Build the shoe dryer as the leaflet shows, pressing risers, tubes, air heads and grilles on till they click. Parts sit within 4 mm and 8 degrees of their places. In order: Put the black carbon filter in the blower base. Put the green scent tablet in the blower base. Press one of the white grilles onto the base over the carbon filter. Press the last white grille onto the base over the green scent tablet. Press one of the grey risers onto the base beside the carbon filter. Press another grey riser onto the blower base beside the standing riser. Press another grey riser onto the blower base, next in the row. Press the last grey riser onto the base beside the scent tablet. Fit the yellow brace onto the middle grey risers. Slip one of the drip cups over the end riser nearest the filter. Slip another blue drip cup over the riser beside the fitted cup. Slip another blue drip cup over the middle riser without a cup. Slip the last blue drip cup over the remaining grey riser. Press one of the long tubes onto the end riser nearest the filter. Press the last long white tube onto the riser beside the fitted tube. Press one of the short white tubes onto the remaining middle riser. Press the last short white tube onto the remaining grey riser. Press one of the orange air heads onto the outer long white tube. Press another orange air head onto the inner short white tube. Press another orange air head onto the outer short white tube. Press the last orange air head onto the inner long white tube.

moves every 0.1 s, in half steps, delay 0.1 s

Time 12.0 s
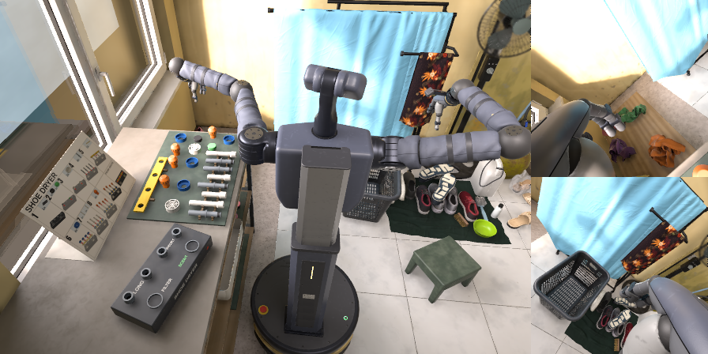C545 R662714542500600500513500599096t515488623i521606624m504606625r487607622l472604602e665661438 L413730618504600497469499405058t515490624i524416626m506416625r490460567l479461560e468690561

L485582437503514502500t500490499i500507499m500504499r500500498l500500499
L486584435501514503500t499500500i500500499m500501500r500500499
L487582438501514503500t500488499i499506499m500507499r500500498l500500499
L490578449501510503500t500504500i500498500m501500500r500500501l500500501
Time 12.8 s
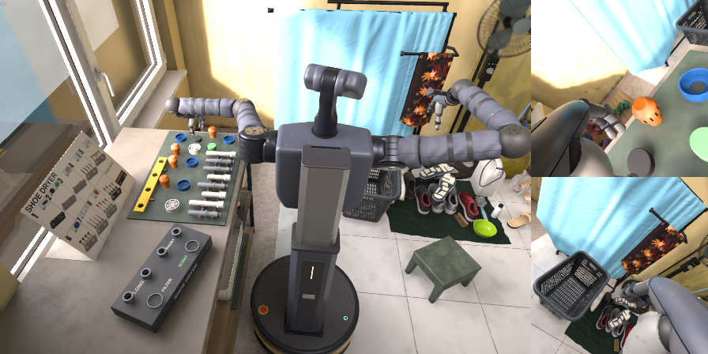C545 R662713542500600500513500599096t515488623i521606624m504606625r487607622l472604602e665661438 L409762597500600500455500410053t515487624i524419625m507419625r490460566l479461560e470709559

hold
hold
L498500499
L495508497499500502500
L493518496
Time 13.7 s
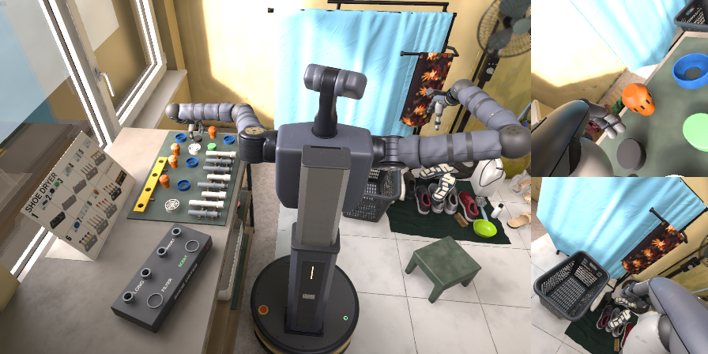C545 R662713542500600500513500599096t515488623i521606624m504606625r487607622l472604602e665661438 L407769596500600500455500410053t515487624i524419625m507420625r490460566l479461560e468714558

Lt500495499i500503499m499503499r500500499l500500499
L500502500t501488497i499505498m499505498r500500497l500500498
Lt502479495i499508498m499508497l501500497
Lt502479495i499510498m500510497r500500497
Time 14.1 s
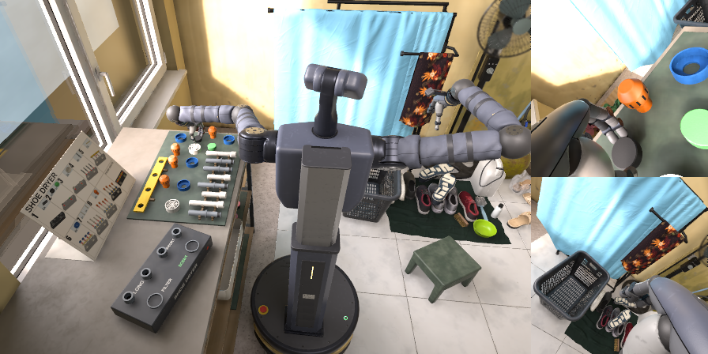C545 R662714542500600500513500599096t515488623i521606624m504606625r487607622l472604602e665661438 L407772596500600500455499410036t515478624i524427625m506427625r490460565l479461559e468715558

Li499511498r500500497l501499497
Lm500510497r500500497
Lt501480495r500500497l500500498
Lr500500497l500500498
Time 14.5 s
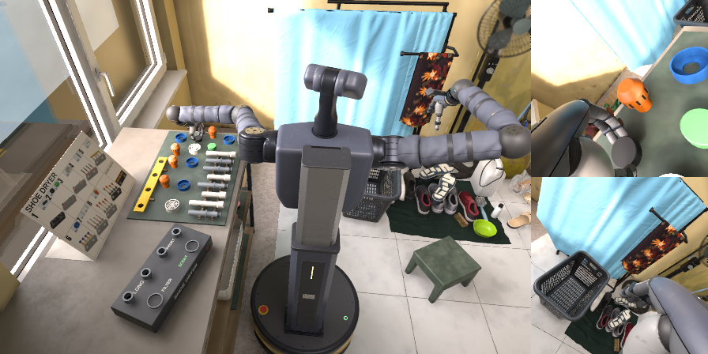C545 R662713542500600500513500599096t515488623i521606624m504606625r487607622l472604602e665661438 L407772596500600500455500410034t515477624i524428625m506428625r490460561l479460555e468715558

L500496500
L500476500r500499497l500499498
L497450493499498502500e506472509
L490430475497490508500e516466512
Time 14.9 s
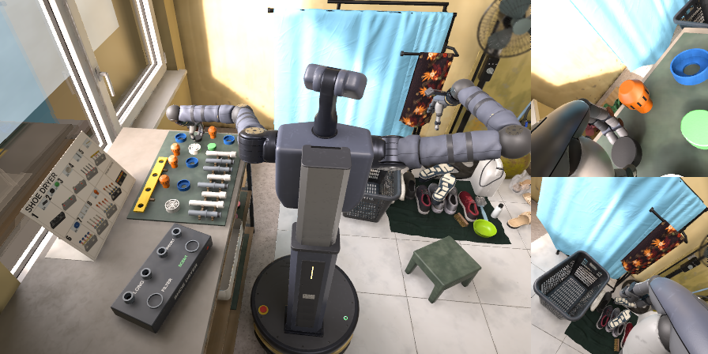C545 R662713542500600500513500599096t515488623i521606624m504606625r487607622l472604602e665661438 L407770596500600500455500411034t515477624i524428625m506428625r491460559l479460553e468715558

L481422451494482513500r499499499l500499499e524472510
L475424435492476516500e524478508
L472430428491474518500e520484506
L467438425490472520500r500498499l500499499e517490503
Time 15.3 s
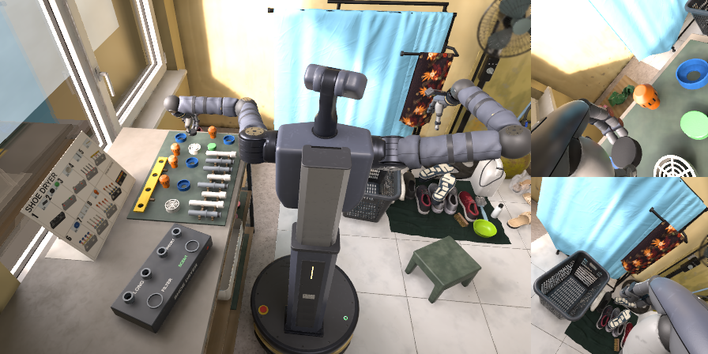C545 R662713542500600500513500599096t515488623i521606624m504606625r487607622l472604602e665661438 L403754587491600496467493406034t515477624i524428625m506428625r490459557l478459552e473708560

L467444425490470520500e511494502
L469448422491470518500e506498501
L469452417491470518500
L470454413492468516500
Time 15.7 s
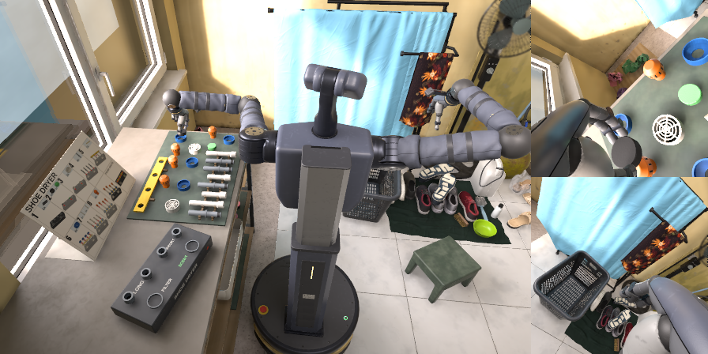C545 R662714542500600500513500599096t515488623i521606624m504606625r487607622l472604602e665661438 L396741570479597486490484402034t515477624i524428625m506428625r490457556l478458551e475707561

L473460408496466514500
L475466404498466511500e478494498
L476468402499466509500e475494499
L477472401500464507500e468472499
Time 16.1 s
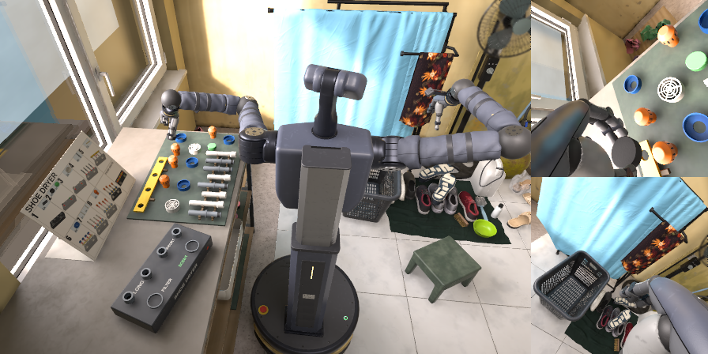C545 R662713542500600500513500599096t515488623i521606624m504606625r487607622l472604602e665661438 L390732550474594477516481403034t515477624i524428625m506428625r490457556l478458551e472707560

L478476399501464506500e467462500
L481480398502464504500e460466496
L484482398504464505500
L484486398505464503500
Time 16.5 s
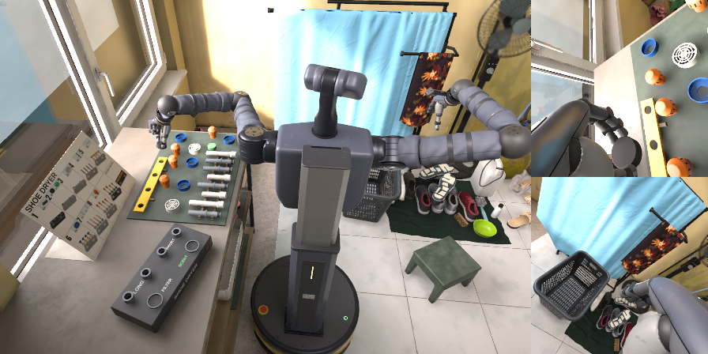C545 R662713542500600500513500599096t515488623i521606624m504606625r487607622l472604602e665661438 L386727528476593472542484411034t515477624i524428625m506428625r490457556l478458551e464700560

L484488398506464501500
L486488397507464500500
L486490397509466501500
L488492398509466501500
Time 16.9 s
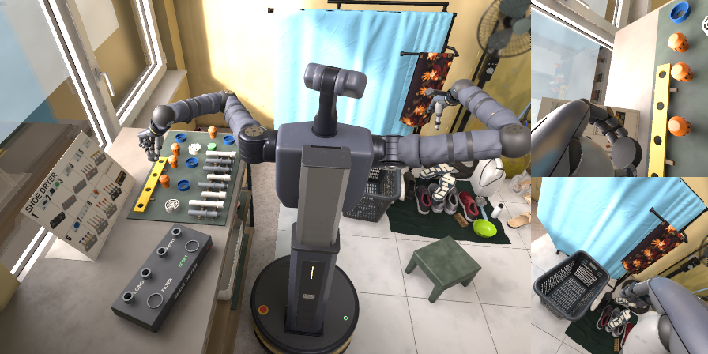C545 R662714542500600500513500599096t515488623i521606624m504606625r487607622l472604602e665660438 L383724505483594471565489425034t515477624i524428625m506428625r490457556l478458551e451697556

L489494397509464501500
L492496396509464501500
L493498394509466501500
L497500392509466501500
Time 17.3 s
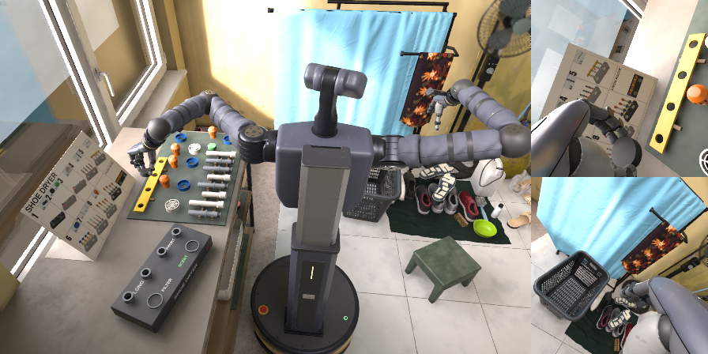C545 R662714542500600500513500599096t515488623i521606624m504606625r487607622l472604602e665660438 L381723483489596475583495444034t515477624i524428625m506428625r490457556l478458551e434692547

L498502390507466500500
L501504392507466500500t500480494
L503506393509468501500
L507510394509470501500
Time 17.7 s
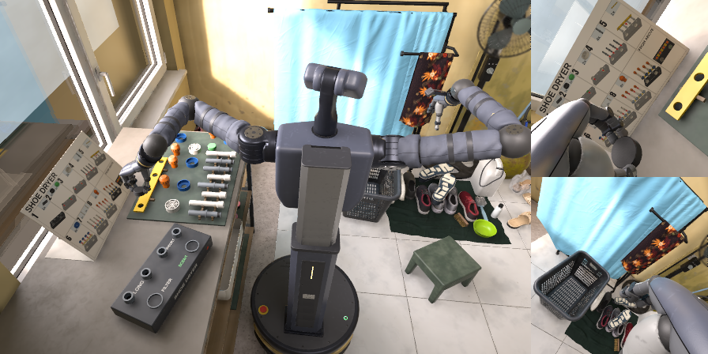C545 R662713542500600500513500599096t515488623i521606624m504606625r487607622l472604602e665660438 L381723459495598480594498467034t515477624i524428625m506428625r490457556l478458551e418689533

L510514393509470501500
L515516394507470500500
L516518395506472501500
L521522398506474501500
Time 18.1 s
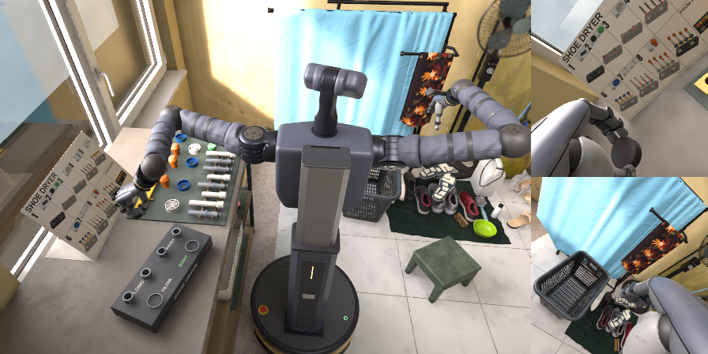C545 R662713542500600500513500599096t515488623i521606624m504606625r487607622l472604602e665660438 L383726436499599486599499489033t514477624i524428625m506428625r490457556l478458551e406688514

L526528398506476501500
L529530400506476501500
L532534404506478501500
L533536405506478501500
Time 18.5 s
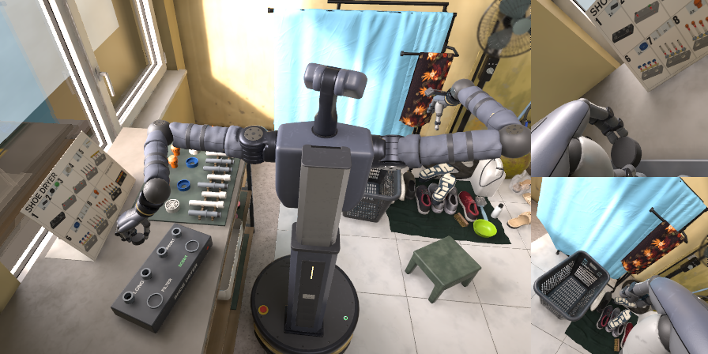C545 R662713542500600500513500599096t515488623i521606624m504606625r487607622l472604602e665660438 L388732414500600491600500508033t514477624i524428625m506428625r490457556l478458551e400690493

L533540405506478501500
L532542407506478501500
L532546411506480501500
L530550422504482500500
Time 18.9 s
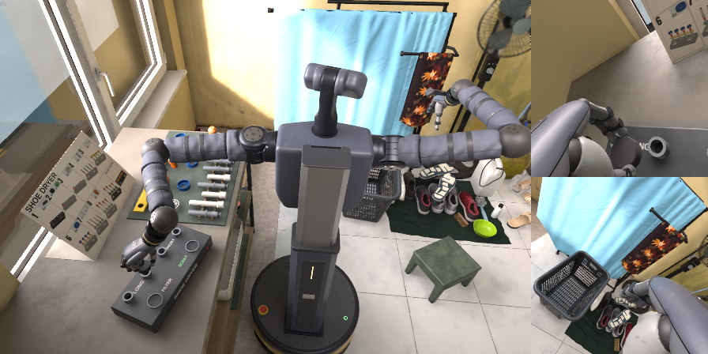C545 R662713542500600500513500599096t515488623i521606624m504606625r487607622l472604602e665660438 L396741394501600497597500524033t514477624i524428625m506428625r490457556l478458551e399694472

L526550436502486501500t502480495
L515544457502490501500
L507538478
L503522492
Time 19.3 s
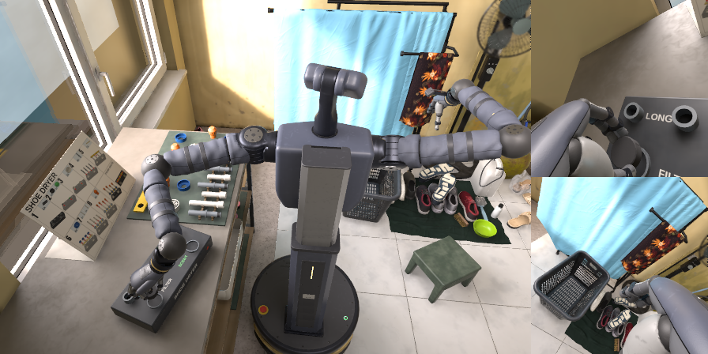C545 R662713542500600500513500599096t515488623i521606624m504606625r487607622l472604602e665660438 L401751380500600500594500534033t514477624i524428625m506428625r490457556l478458551e402698459

hold
hold
hold
L500498500500498500500
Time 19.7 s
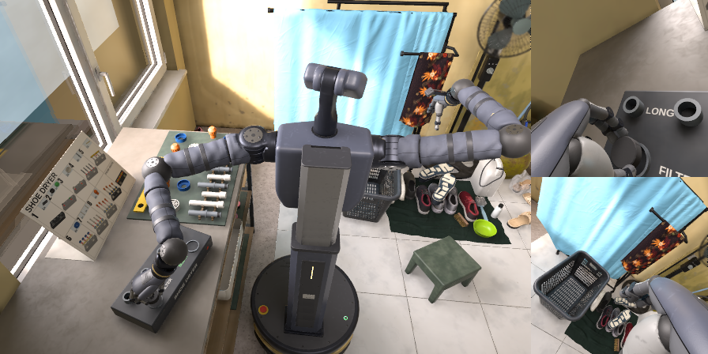C545 R662713542500600500513500599096t515488623i521606624m504606625r487607622l472604602e665660438 L401754379500600500594500535034t514477624i524428625m506428625r490457556l478458551e402699458

L500500500
L503502499
L507506497
L507508497
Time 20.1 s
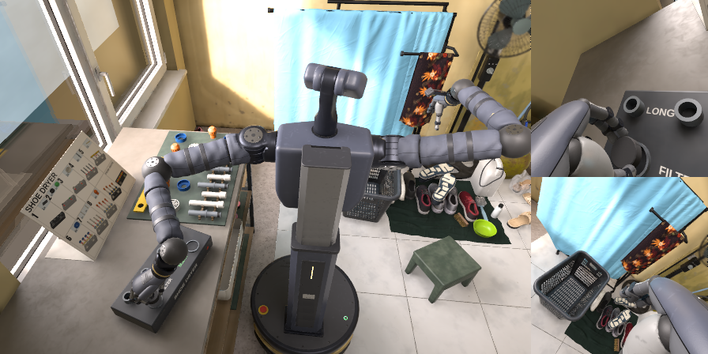C545 R662713542500600500513500599096t515488623i521606624m504606625r487607622l472604602e665660438 L401754379500600500593500535034t514477624i524428625m506428625r490457556l478458551e402699458

L503510499
L500510500
L500512500
L500512500
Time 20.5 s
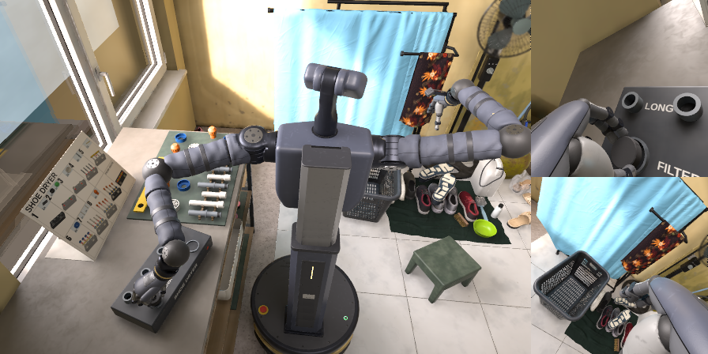C545 R662713542500600500513500599096t515488623i521606624m504606625r487607622l472604602e665660438 L402756378500600500593500535034t514477624i524428625m506428625r490457556l478458551e402699457

L500512500
L500510500
L500510500
hold
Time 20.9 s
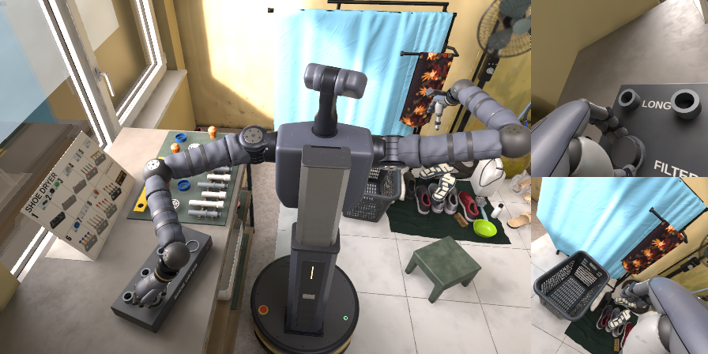C545 R662713542500600500513500599096t515488623i521606624m504606625r487607622l472604602e665660438 L402759379500600500594500535034t514477624i524428625m506428625r490457556l478458551e402700457

hold
hold
L500504500503500499500t502484497i498508499m500507499
Lt501495499i499503500m500502500
Lt500501500i500499500m500499500
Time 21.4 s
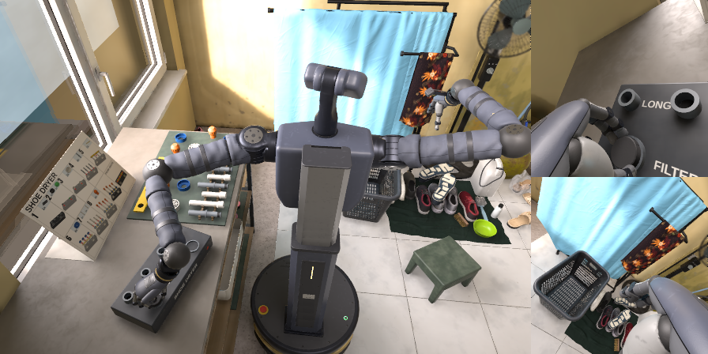C545 R662714542500600500513500599096t515488623i521606624m504606625r487607622l472604602e665660438 L402759378500600500594500535034t514477624i524429625m506429624r490457556l478458551e402700457

L500500500t500502500i501498500m500498500
L498478503t499502500i501496500m500496500
L494456513497498501500t500499500i500499500m500499500
L481448542489492507500t500505500i500495500m500495500r500500501l500500501
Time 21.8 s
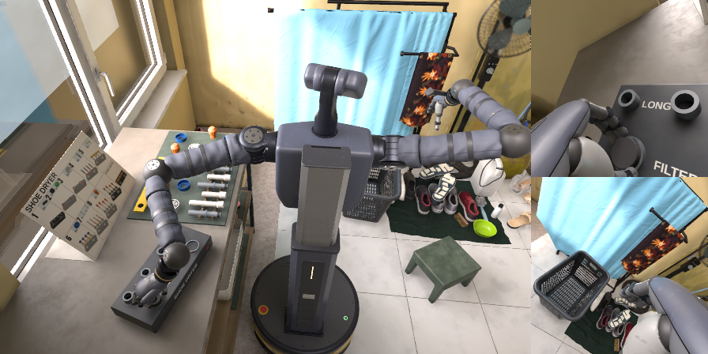C545 R662713542500600500513500599096t515488623i521606624m504606625r487607622l472604602e665660438 L402757379500600501594500535039t515480624i524426625m506426625r490457556l478458551e402700457

L465456575481486512500t500507500i500494500m500494501r500502504l501502503
L454470596475480513500i500494500m500494501r500501503l501503504
L451484601474478515500r500502506l500501503
L454494603476478516500l500501502
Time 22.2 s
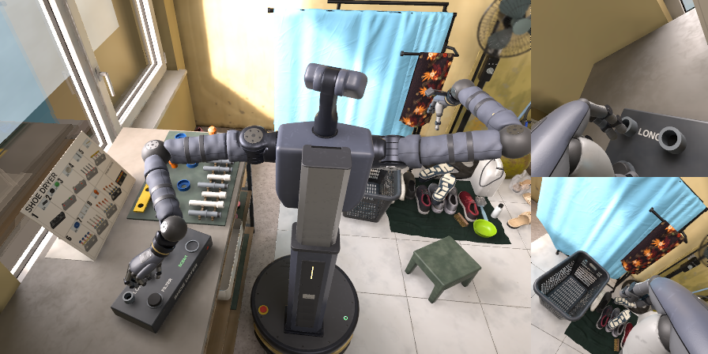C545 R662713542500600500513500599096t515488623i521606624m504606625r487607622l472604602e665660438 L395748392493599488589512544050t514486624i524420625m506420625r490459559l479460554e399694479

L461496603477478514500t501501500m500499500r500500504l500500502e539454656
L469498606482476514500r500500502
L478500611487476513500r500500502l500500502
L487500612494474510500r500500502
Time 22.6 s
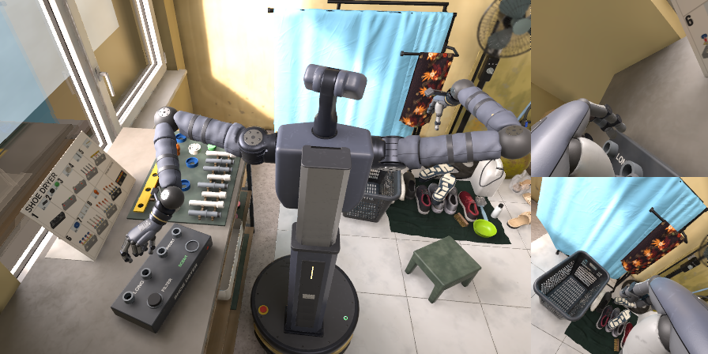C545 R662713542500600500513500599096t515488623i521606624m504606625r487607622l472604602e665661438 L386747417485594468576532556053t515487624i524419625m506419625r490459564l478460556e410681520

L496502608496472510500r500500502l500500502
L506504607501472510500
L512504609505474508500l501500501
L518504608509472508500l501500501
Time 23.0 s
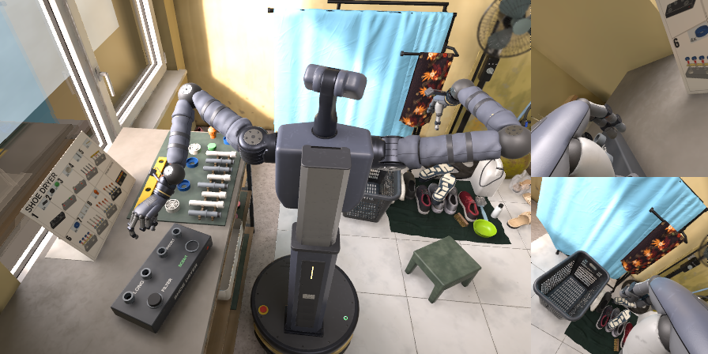C545 R662713542500600500513500599096t515488623i521606624m504606625r487607622l472604602e665661438 L385747437484592464563538568053t515487624i524419625m506419625r490459566l478460558e426677539

L521504605512472507500
L525504603513472506500l500501501
L527506604513472506500
L527506604511470505500
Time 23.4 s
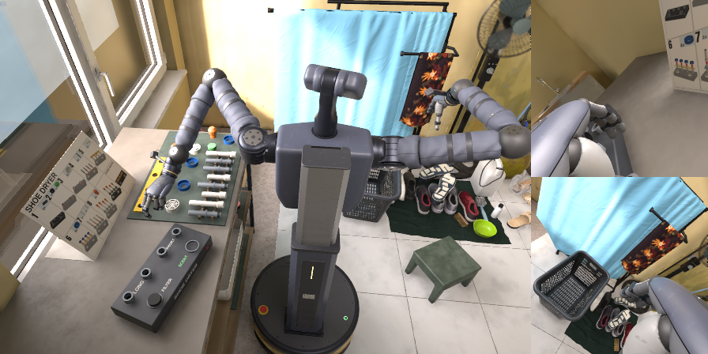C545 R662713542500600500513500599096t515488623i521606624m504606625r487607622l472604602e665661438 L390748461486594468545535582053t515487624i524419625m506419625r490459566l479461559e447669551

L527506604511470505500e578486523
L527506604511468505500
L528506602512468503500
L528506602512468503500
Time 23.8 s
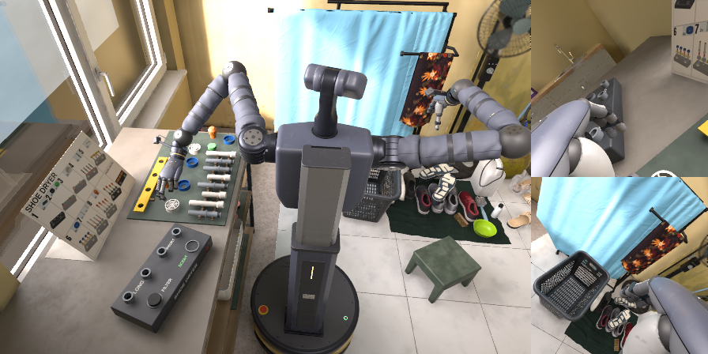C545 R662713542500600500513500599096t515488623i521606624m504606625r487607622l472604602e665661438 L397750484488595472523530593053t515487624i524419625m506419625r490460566l478461560e465667556

L528506602511466502500
L526506601511466502500
L525508603511464502500
L526508601511464502500
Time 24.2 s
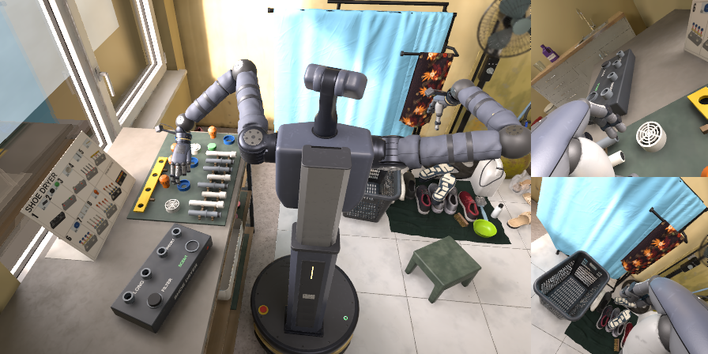C545 R662714542500600500513500599096t515488623i521606624m504606625r487607622l472604602e665661438 L404751506492597477499523597053t515487624i524419625m506419625r490460566l478461560e473666558

L526506601512464500500
L526506599512464500500
L527508597512464500500
L527508597512464500500
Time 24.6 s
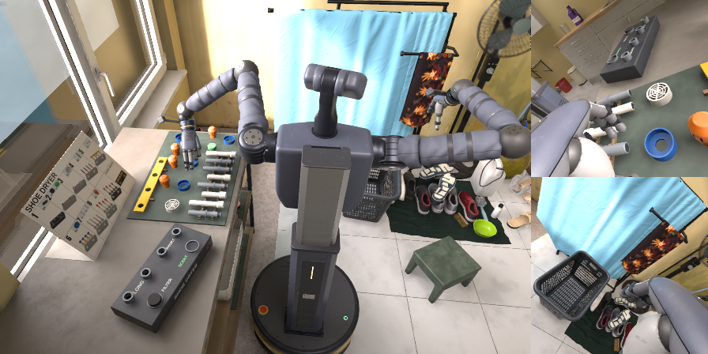C545 R662713542500600500513500599096t515488623i521606624m504606625r487607622l472604602e665661438 L411753529496598483472515595053t515487624i524419625m506419625r490460566l478461560e474667558

L526508599511462502500
L524510598511462502500
L524512598512464500500
L526516599512464500500e472514499
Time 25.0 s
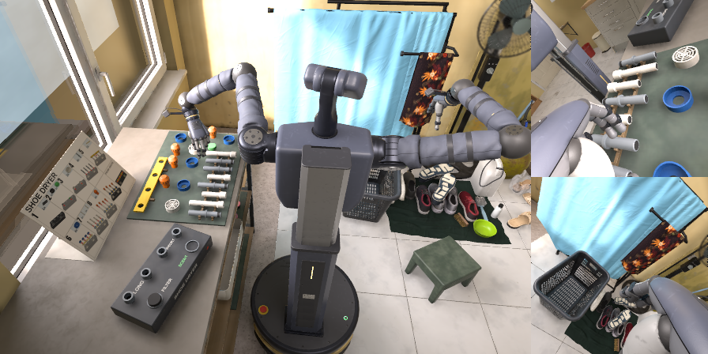C545 R662714542500600500513500599096t515488623i521606624m504606625r487607622l472604602e665661438 L419755553499600490444508583053t515487624i524419625m506419625r490460566l478461560e471671559

L526518599511464502500e472518499
L522522589511466502500
L518526577509472501500
L510530556506480501500
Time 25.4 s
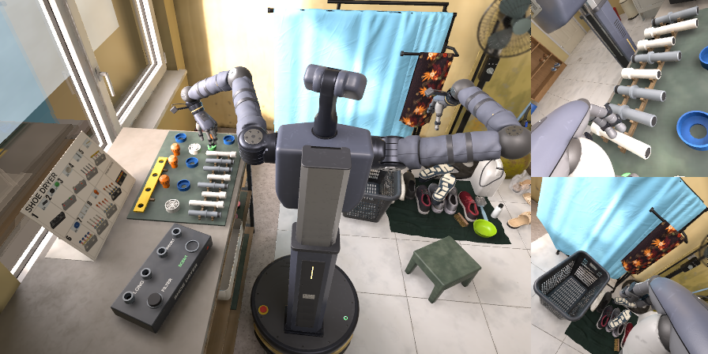C545 R662714542500600500513500599096t515488623i521606624m504606625r487607622l472604602e665661438 L425759572500600496427503569053t515487624i524419625m506419625r490460566l478461560e467675559

L502530534506486501500
L496518514
L496506502
hold
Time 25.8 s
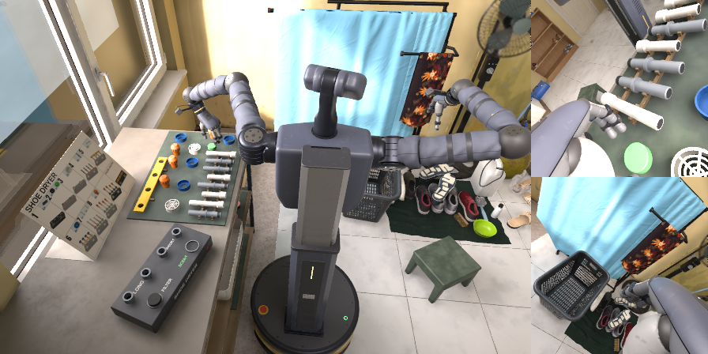C545 R662713542500600500513500599096t515488623i521606624m504606625r487607622l472604602e665661438 L427764581500600499420501561053t515487624i524419625m506419625r490460566l478461560e464680559

L498500499
hold
hold
L497500501
hold
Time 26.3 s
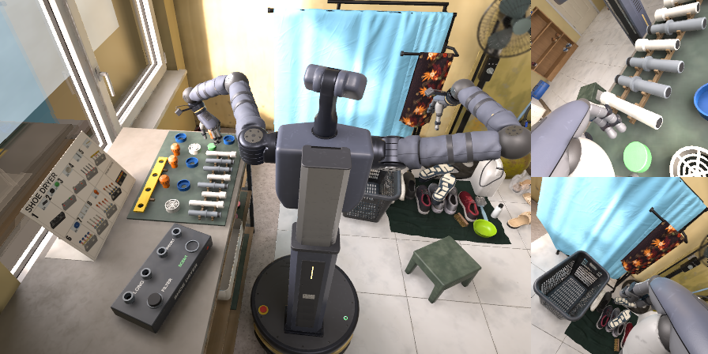C545 R662713542500600500513500599096t515488623i521606624m504606625r487607622l472604602e665661438 L427764581500600500420500561053t515487624i524419625m506419625r490460566l478461560e464680559

L498500499
hold
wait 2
L501510498
L501520498
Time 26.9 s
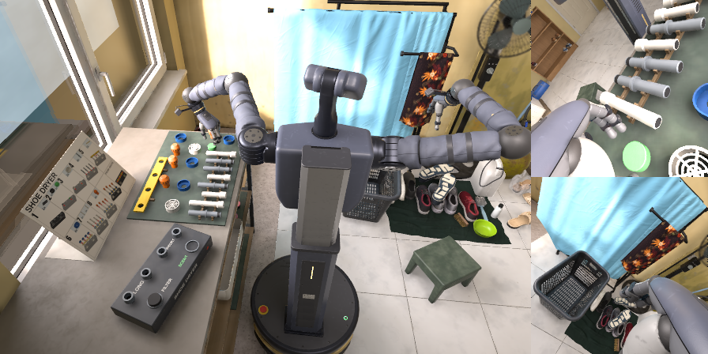C545 R662713542500600500513500599096t515488623i521606624m504606625r487607622l472604602e665661438 L426764581500600500420500561053t515487624i524419625m506419625r490460566l478461560e464680559

L501526498
L500530500t500496500i500504500m500504500
L500526500t500488500i500512500m500512500
L500520500t500492500i500509500m500509500
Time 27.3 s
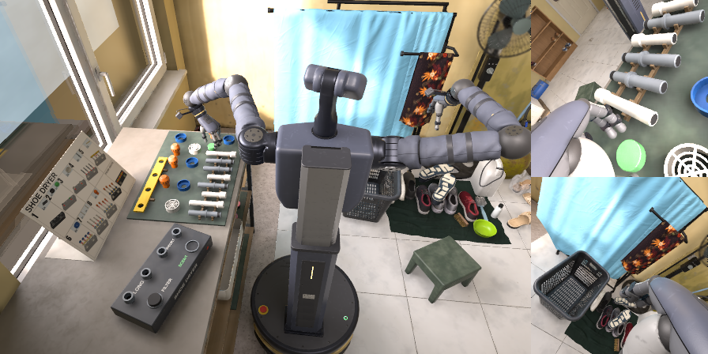C545 R662713542500600500513500599096t515488623i521606624m504606625r487607622l472604602e665661438 L426769580500600500420500561052t515487624i524420625m506419625r490460566l478461560e463683560

L502510501t500494499i499502499m500502499r500500499l500500499
Lt501488498i499504499m500504498r500500497l501499498
Lt501480495i499508498m500508497l501499497
Li499510498m500510497r500500497
